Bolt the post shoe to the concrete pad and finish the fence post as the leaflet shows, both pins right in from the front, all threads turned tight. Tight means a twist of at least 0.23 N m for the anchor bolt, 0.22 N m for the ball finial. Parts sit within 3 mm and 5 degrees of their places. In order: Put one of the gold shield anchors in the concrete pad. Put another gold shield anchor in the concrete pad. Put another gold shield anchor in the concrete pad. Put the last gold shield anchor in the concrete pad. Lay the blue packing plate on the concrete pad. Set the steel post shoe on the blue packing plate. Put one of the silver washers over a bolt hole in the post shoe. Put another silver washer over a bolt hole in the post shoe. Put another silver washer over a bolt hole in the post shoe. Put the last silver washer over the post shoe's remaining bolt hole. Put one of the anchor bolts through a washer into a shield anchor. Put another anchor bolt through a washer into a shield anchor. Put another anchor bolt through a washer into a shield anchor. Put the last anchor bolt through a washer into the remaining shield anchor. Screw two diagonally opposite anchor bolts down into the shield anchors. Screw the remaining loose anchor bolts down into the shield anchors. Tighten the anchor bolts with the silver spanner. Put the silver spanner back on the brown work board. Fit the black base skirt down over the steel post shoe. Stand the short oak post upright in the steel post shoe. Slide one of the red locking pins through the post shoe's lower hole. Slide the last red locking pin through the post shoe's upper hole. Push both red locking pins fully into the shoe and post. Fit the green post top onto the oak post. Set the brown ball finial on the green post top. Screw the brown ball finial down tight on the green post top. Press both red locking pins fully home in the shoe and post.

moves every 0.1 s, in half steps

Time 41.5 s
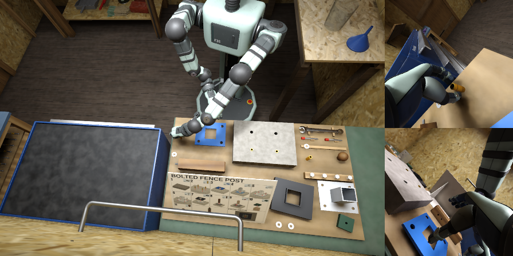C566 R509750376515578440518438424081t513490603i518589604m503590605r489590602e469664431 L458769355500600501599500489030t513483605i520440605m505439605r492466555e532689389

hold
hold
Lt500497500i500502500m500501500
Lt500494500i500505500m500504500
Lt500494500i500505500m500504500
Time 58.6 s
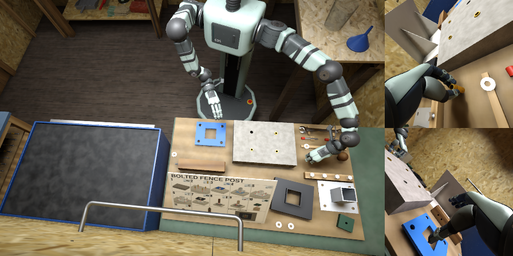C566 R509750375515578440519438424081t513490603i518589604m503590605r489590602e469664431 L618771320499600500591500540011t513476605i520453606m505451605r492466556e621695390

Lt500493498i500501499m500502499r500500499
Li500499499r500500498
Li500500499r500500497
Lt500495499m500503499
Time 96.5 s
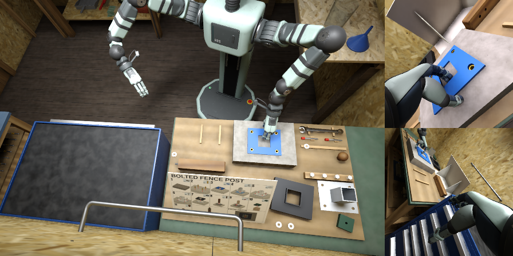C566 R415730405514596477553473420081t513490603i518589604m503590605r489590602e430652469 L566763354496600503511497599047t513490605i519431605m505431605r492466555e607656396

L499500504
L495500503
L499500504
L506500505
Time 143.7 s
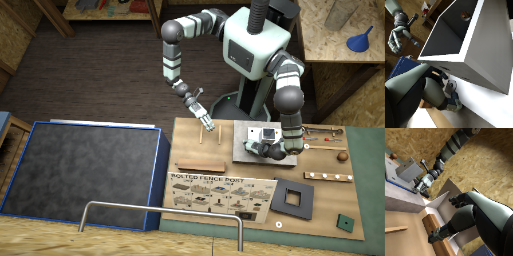C566 R495741357534578448544438435081t513490603i518589604m503590605r489590602e465665428 L548765331499600500580500440024t513485591i513434591m505463559r491466553e562659340

Li500501500m500500504r500501503
Li500503500
hold
hold
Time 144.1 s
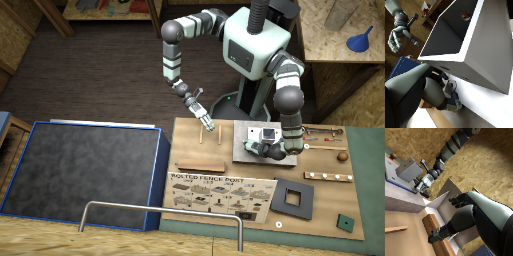C566 R495741357534578448544438435081t513490603i518589604m503590605r489590602e465665428 L548765331499600500580500440023t513485591i513436591m505463562r491467555e562659340

L496478499
L494460492r500500501
L511462478497494500500
L536474465494486500500
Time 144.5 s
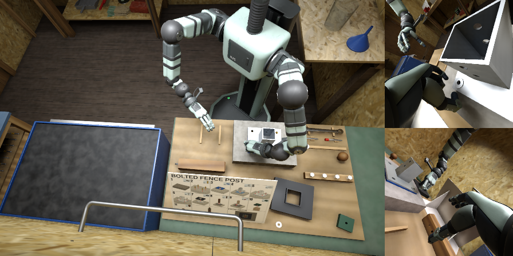C566 R495741357534578448544438435081t513490603i518589604m503590605r489590602e465665428 L549758327499600498582499443022t513485591i513437591m505463562r491467556e564655343

L559486450490480502500
L576496439487476502500
L579500433486474501500
L573498428486472501500
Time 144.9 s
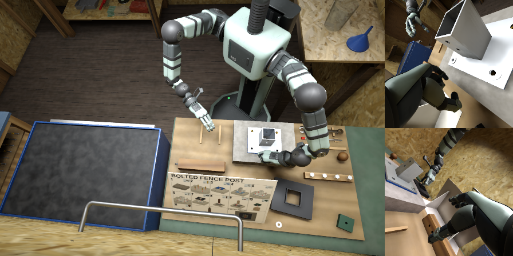C566 R496741357534578448544438435081t513490603i518589604m503590605r489590602e465665428 L565757312499599489591496460022t513485591i513437591m505463562r491467556e576655339

L561498420485470503500
L550498414485470503500
L542498409484470500500
L536498404483470501500
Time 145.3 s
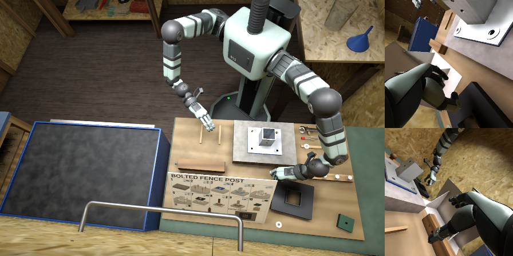C566 R495741357534578448544438435081t513490603i518589604m503590605r489590602e465665428 L575757291501598478598495482022t513485591i513437591m505463562r491467556e588659336

L526502403485470503500
L518508402485470503500
L506516402483470501500
L493524404483472501500
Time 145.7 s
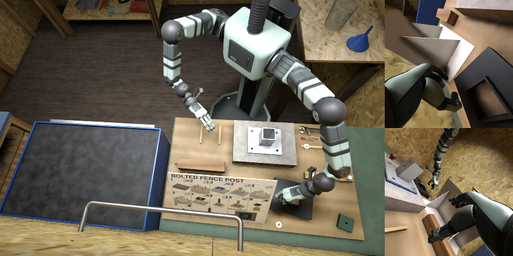C566 R496741357534578448544438435081t513490603i518589604m503590605r489590602e465665428 L578760268506595468600496505022t513485591i513437591m505463562r491467556e595668332

L480530406486474501500
L473534408487476502500
L473534415487478502500
L476532429489480501500
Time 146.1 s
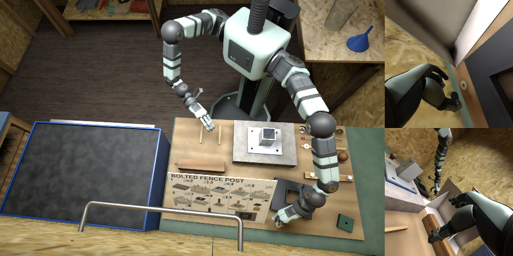C566 R495741357534578448544438435081t513490603i518589604m503590605r489590602e465665428 L573768248511592462597498523022t513485591i513437591m505463562r491467556e593682327

L484530457492488501500
L492528482494494500500
L497516497
hold
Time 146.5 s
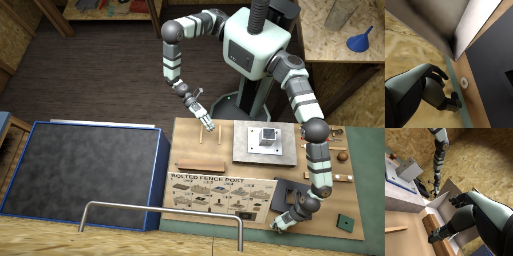C566 R495741357534578448544438435081t513490603i518589604m503590605r489590602e465665428 L572773243512591459596499528022t513485591i513437591m505463562r491467556e592691325

hold
hold
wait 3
L498498506
hold
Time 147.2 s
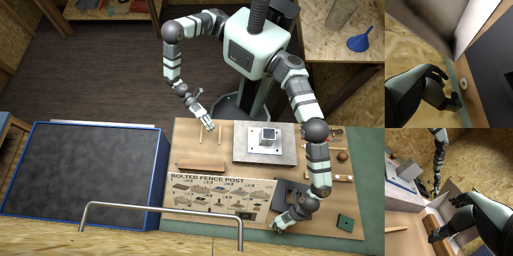C566 R495741357534578448544438435081t513490603i518589604m503590605r489590602e465665428 L572773244512591459596499528022t513485591i513437591m505463562r491467556e592691325

hold
hold
L499510504
L498522506502500501500
L500526506
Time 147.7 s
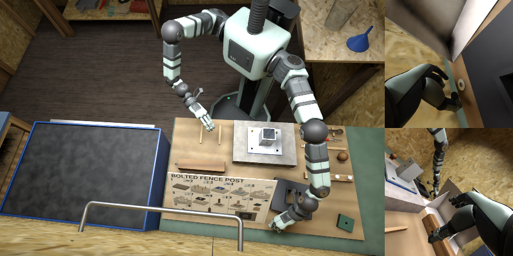C566 R495741357534578448544438435081t513490603i518589604m503590605r489590602e465665428 L571776244512591460596500528022t513485591i513437591m505463562r491467556e592694325

L500524506500498500500
L500522506
L499516504
L502508504
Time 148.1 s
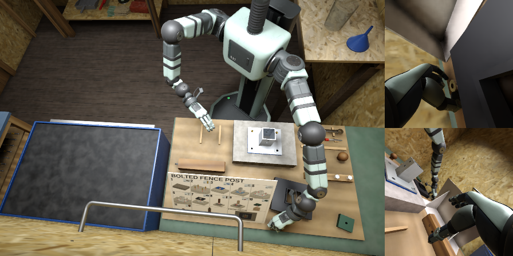C566 R495741357534578448544438435081t513490603i518589604m503590605r489590602e465665428 L571781244512591460596499528022t513485591i514437591m505463562r491467556e591698325

Li500499500
hold
Lt500498500i500501501
Lt501495500i500504501
hold
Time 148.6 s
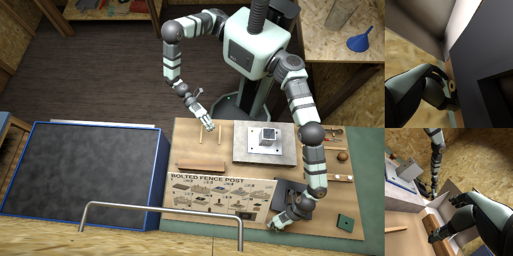C566 R495741357534578448544438435081t513490603i518589604m503590605r489590602e465665428 L571781244512591460596500528020t513483590i514437591m505463562r491467556e592699325

Li501505500
Lt500498500i500505500
Li500505500
Lt500498500i500505500
